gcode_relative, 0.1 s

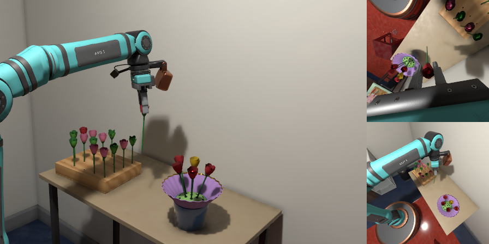R 610 -173 340, -5 -19 -98, 75 64 -16, 25. Base. Camera -539 -761 735, 88 34 -32, 38 -93 6

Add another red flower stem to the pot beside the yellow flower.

G91 G1 X-1.4 Y-23.6 Z-3.8 A-0.2 B0.6 C0.0 S23.4
